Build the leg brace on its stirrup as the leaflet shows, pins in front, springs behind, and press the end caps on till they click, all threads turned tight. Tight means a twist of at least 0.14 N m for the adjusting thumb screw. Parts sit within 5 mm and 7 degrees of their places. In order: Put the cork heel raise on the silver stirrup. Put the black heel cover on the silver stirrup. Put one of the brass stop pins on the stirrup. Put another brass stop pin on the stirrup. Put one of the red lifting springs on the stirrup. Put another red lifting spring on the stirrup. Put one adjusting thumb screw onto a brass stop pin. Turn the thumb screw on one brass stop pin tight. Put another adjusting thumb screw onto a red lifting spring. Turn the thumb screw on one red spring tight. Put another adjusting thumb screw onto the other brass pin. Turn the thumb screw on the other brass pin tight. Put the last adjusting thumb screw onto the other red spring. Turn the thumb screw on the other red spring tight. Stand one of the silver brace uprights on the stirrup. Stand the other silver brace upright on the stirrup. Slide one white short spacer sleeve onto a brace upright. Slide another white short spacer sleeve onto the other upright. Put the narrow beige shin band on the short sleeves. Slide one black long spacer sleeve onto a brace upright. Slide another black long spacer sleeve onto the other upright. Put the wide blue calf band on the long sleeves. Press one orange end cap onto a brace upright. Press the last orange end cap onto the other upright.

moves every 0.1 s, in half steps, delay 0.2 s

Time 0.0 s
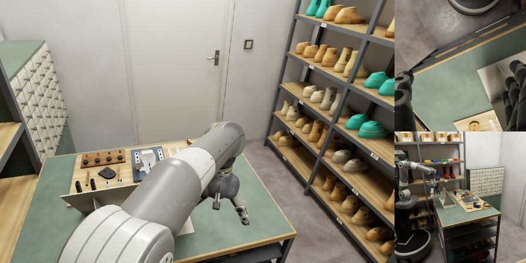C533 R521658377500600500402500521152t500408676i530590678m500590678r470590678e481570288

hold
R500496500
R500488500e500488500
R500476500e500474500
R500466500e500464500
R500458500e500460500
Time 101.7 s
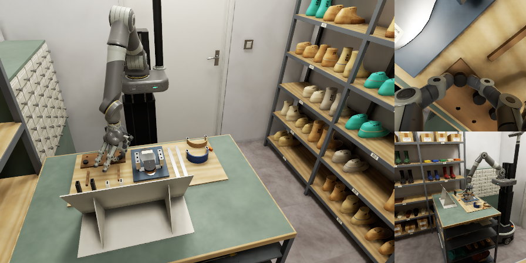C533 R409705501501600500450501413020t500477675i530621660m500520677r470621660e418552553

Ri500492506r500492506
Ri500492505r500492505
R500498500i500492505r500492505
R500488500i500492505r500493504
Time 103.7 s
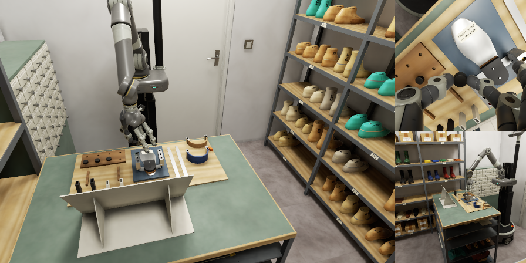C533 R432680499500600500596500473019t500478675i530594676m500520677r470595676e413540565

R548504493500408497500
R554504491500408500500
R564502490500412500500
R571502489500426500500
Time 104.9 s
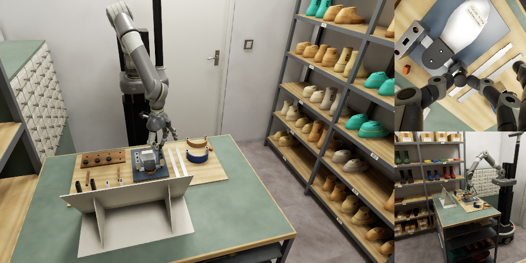C533 R461681494500600500551500586019t500478675i530594676m500520677r470595676e415549555

R500506503
R501512504500498500500
R501512501
R500510500
hold
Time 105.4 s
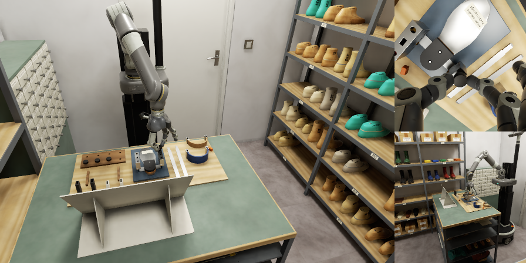C533 R462683495500600500550500587019t500478675i530594676m500520677r470595676e416550555

hold
hold
R499502501500530500500
R499502499500562500500
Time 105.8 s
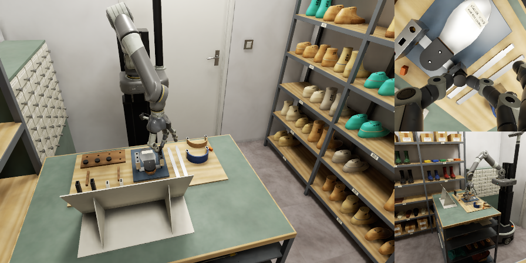C533 R462683494500600500550500587019t500477676i530594676m500519677r470595676e416550554

R499502499500584500500
R497500500500596500500
R499500501501600501500
R500502500501602501500
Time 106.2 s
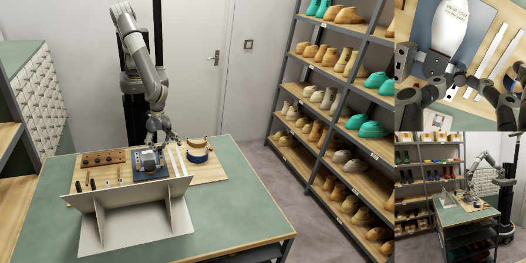C533 R462683494501600500590499543019t500477676i530594676m500520677r470595676e421548556

R500502500500602500500
R499500501500600500500
R499500501500600500500
R501502501500600500500
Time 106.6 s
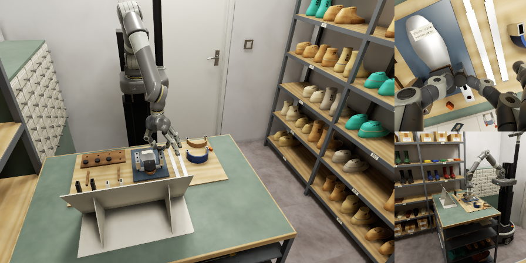C533 R461683494501600500594500467019t500477676i530594676m500520677r470595676e427547559

R501502501501600501500
R500502500501600501500
R501502501500600500500
R501500501500600500500
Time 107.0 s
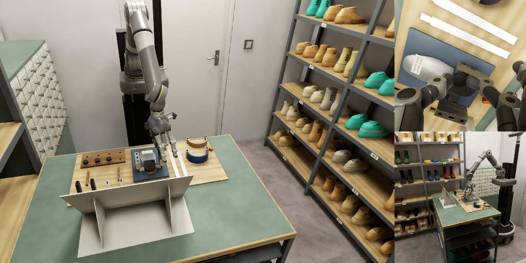C533 R461683494500600500544500410019t500477676i530594676m500520677r470595676e435547561

R500502500500600500500
R501502501500600500500
R501500501500600500500
R500502500501600501500
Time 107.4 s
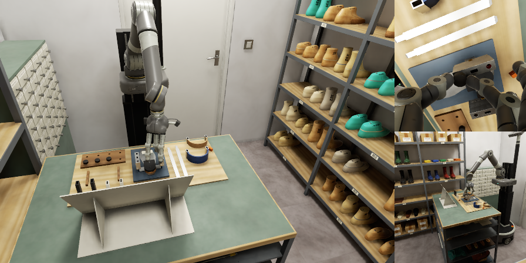C533 R461683494500600500468500405019t500477676i530594676m500520677r470595676e442547564

R500502500501600501500
R500502500500600500500
R500502500500600500500
R500502500500600500500
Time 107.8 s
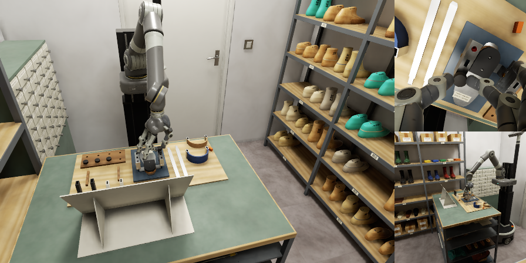C533 R461683494500600500411500455019t500477676i530594676m500520677r470595676e450548567

R500502500499600501500
R500502500499600501500
R500502500500600500500
R500502500500600500500
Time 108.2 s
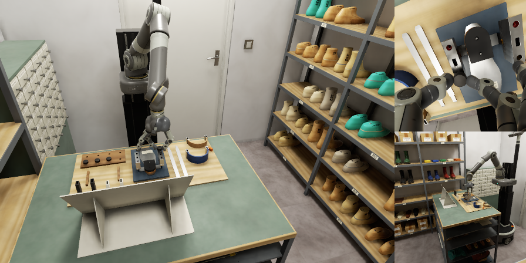C533 R461683494500600500405500531019t500477676i530594676m500520677r470595676e459551570

R500502500500600500500t500508497m500491498
R500502500500598500500
R499502499500586500500
R499502499500570500500
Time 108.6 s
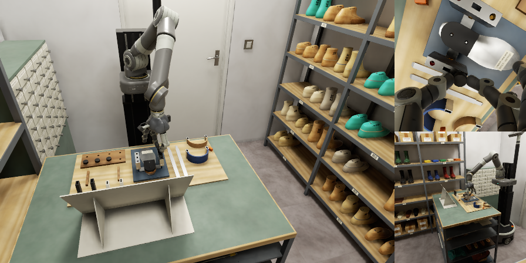C533 R461683494500600500453500588019t500477676i530594676m500520677r470595676e468555574

R500502500500540500500
hold
hold
Rt500506498m500493498
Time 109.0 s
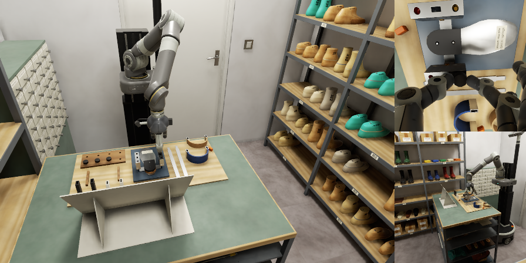C533 R461683494501600500485500599019t500478676i530594676m500520677r470595676e472558575

Rt500502499m500498499
Rt500499500m500501500
Rt500498500m500502500
Rt500497500m500503500
Rt500497500m500503500
Rt500497500
Ri500513494r500512494
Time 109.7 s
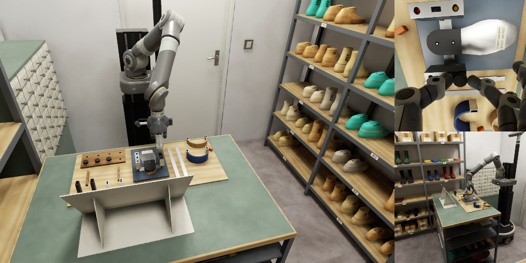C533 R462683494501600500485500599025t500475676i530594676m500523677r470595676e472558575

R499500499501496501500t500498500i500517491m500502500r500517491
R499500499501470501500i500517490r500517490
R500500500500442500500i500516489m500501501r500514490
R499498501499420499500i500514489r500511491
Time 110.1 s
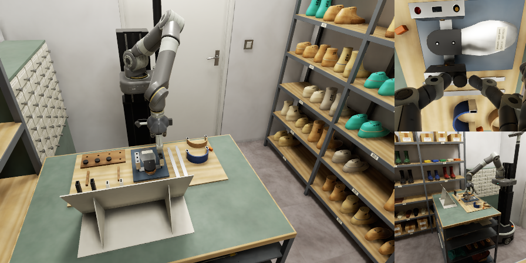C533 R461684494500600501475499597030t500472676i530609669m500525677r470610669e471558574

R497498500500406500500i500511491r500511491
R499500499500400500500i500507494r500508493
R500500500500400500500
R500498500500400500500
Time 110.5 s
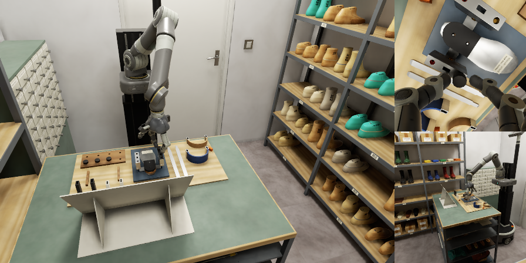C533 R461684494500600500419500558031t500472676i530623658m500526678r470622659e463553571

R500498500500400500500
R500500500501400499500r500501500
R500500500501400499500
R499498499500400500500
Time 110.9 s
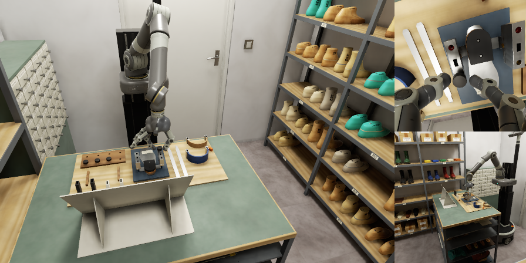C533 R461684494499600500401500484031t500472676i530624657m500526678r470625657e454550568

R500498500500402500500
R501500501501402499500
R500500500501400499500
R499500499500400500500
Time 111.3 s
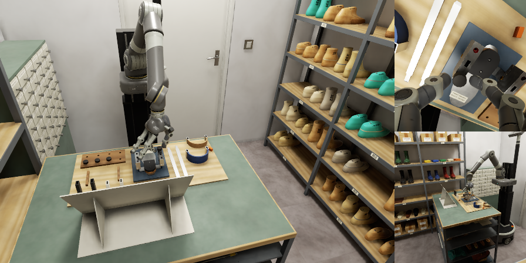C533 R461683494500600500441500420030t500472676i530624657m500526678r470625657e446548565

R500500500500400500500
R501500501501400499500
R501500501501402499500
R500500500500402500500
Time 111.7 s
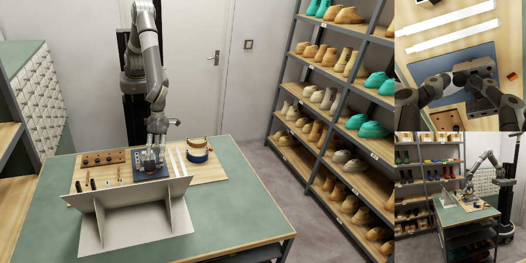C533 R462683494500600500515500401030t500472676i530624657m500526678r470625657e438547563

R500500500500400500500
R500500500500400500500
R500500500500400500500
R500500503500400500500
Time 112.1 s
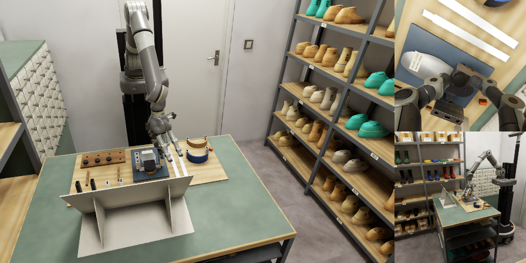C533 R462683494500600500580500440030t500472676i530624657m500526678r470625657e431547560

R500500503500402500500
R500500500500402500500
R500500500500400500500
R500500500500400500500
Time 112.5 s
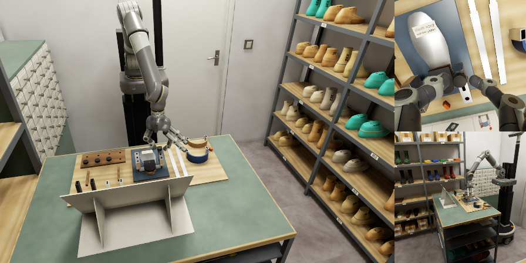C533 R462683494500600500599500513030t500472676i530624657m500526678r470625657e424548557

R499500501501402501500
R499500501501414501500
R500500500500430500500
R500500500501460499500
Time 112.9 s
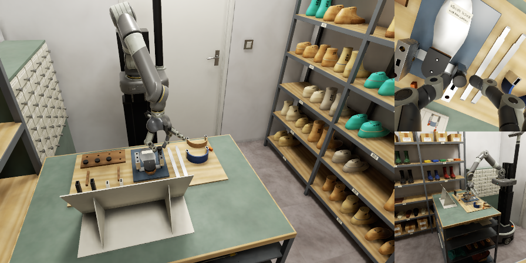C533 R461683495499600500565500576030t500472676i530624657m500526678r470625657e418550555

R500500500501488499500
hold
Rt500504500m500495500
Rt500505500m500494500
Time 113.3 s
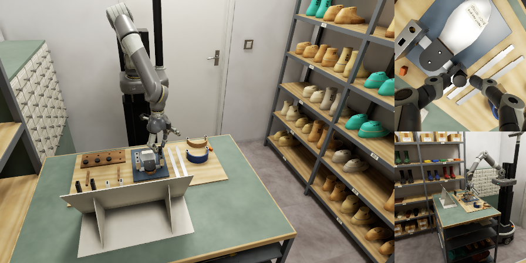C533 R462683494500600500550500587030t500472676i530624657m500526678r470625657e416550554

hold
Rt500505500m500494500
Rt500501500m500497499
Rt500504498i500496503m500493497r500497502
Rt500507497i500493506m500489495r500493506
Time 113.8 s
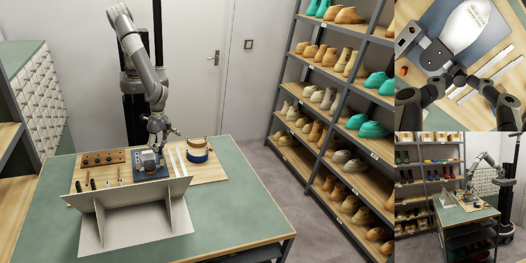C533 R461683495500600500550500586021t500476676i530624657m500520679r470625657e416550554

Ri500492506r500493506
R500500500500504500500t500508498i500492506m500488496r500492506
R500500500500530500500i500492506r500492506
R500498500500560500500i500492505r500492506
R500500500499582501500i500492505r500492505
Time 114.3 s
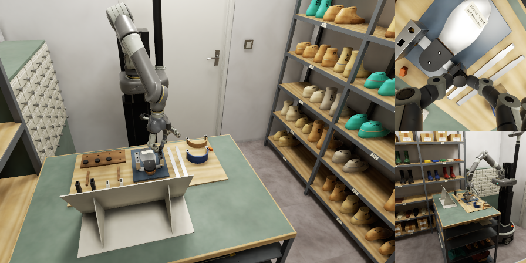C533 R461684495500600500554500584019t500477676i530615664m500519678r470616664e417550554

R500500500499594501500i500492505r500492505
R500498500500600500500i500493504r500492505
R501500499500602500500i500493504r500492505
R500500500500600500500i500493504r500493504
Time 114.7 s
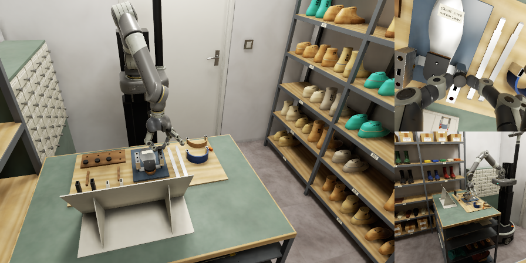C533 R462683494500600500594500534019t500477676i530606670m500519678r470606670e423548557

R500500500500600500500
R499500499500600500500i500495503
R499500499500600500500i500495503r500498500
R500500500500600500500
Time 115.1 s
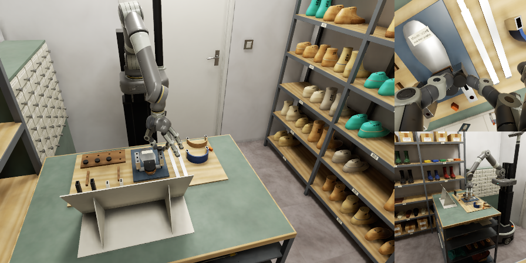C533 R462684494500600500590500457019t500477676i530599674m500519678r470599675e430547559

R500500500500600500500r500498501
R499500499500600500500r500497501
R500500500500600500500
R499500501499598501500
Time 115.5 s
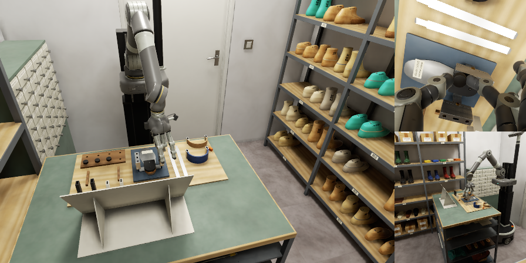C533 R462684494500600500534500406019t500477676i530595676m500519678r470597675e437547562

R499500501499600501500
R499500501500600500500
R499500501500600500500
R499500501500600500500
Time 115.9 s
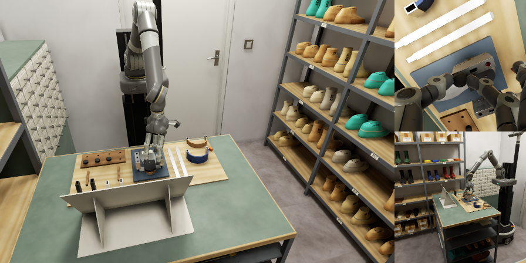C533 R461684494500600500459500409019t500477676i530595677m500519678r470594676e444547565

R499500501500600500500
R499500501500600500500
R499500501500600500500
R499500501500600500500
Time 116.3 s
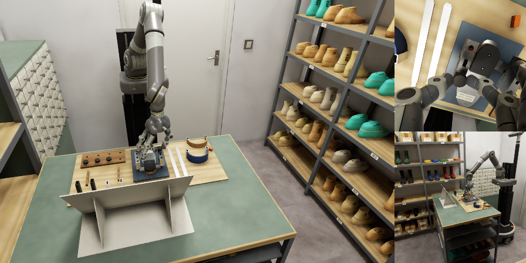C533 R461684494500600500407500464019t500477676i530595677m500519678r470594676e452549568

R500500500500600500500
R501500501501600501500
R501500501500600503500
R501500501499600501500
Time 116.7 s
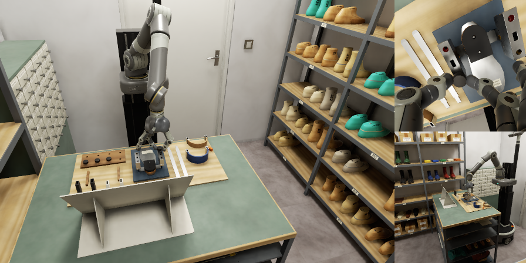C533 R461684494501600500408500540019t500477676i530595677m500519678r470594676e461552571

R501500501500598500500
R500500500500586500500
R500500500500570500500
R500500500500540500500
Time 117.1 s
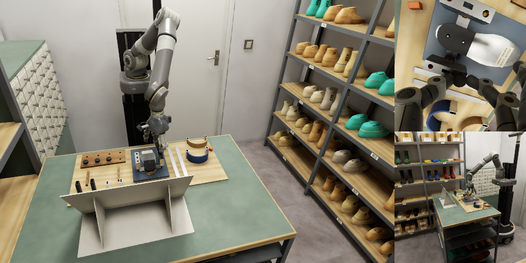C533 R461684494500600500461500592019t500477676i530595677m500519678r470594676e470557574

R500500500
hold
hold
Rt500504498m500494498
